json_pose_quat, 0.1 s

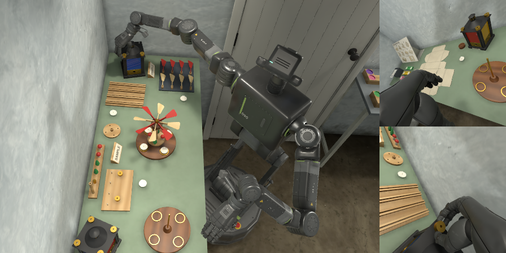R 159 -827 177, 0 1 -100, 99 -12 0, 18, tips 15 31 124, 24 64 125, 6 63 124, -10 40 66, -22 39 59. L 483 202 287, 0 0 -100, -100 0 0, 96, tips 15 12 123, 21 -106 124, 4 -106 125, -13 -107 122, -28 -104 102. Base. Camera 939 374 1521, -45 -37 -81, -74 67 10
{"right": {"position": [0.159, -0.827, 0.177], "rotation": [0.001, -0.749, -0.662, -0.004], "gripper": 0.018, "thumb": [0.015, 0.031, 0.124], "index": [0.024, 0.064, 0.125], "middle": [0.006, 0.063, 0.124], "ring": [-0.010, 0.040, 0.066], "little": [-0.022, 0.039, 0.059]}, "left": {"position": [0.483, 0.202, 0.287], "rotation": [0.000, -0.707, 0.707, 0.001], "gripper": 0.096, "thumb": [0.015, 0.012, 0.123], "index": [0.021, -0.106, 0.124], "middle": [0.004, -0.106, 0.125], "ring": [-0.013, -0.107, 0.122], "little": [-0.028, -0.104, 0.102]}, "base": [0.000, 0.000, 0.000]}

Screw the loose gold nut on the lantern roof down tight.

{"right": {"rotation": [-0.002, -0.817, -0.577, 0.002], "gripper": 0.000, "thumb": [0.019, 0.061, 0.111], "index": [0.022, 0.050, 0.120], "middle": [0.006, 0.051, 0.119], "ring": [-0.010, 0.040, 0.063], "little": [-0.020, 0.039, 0.057]}, "left": {"position": [0.484, 0.203, 0.286], "rotation": [0.000, -0.707, 0.707, 0.000]}}
